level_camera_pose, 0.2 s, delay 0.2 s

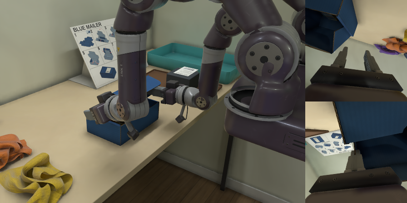R 11 467 1071, -82 13 56, -56 -2 -83, 2. L -151 435 834, -52 44 73, -75 18 -64, 51. Base. Camera 586, 2 43 90, 100 -4 0
R503617518418513556444498417002 L462609459448544573425518436051 B500500500

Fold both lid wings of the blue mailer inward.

R503617518418513556444498417000 L453607474498566575418542461081
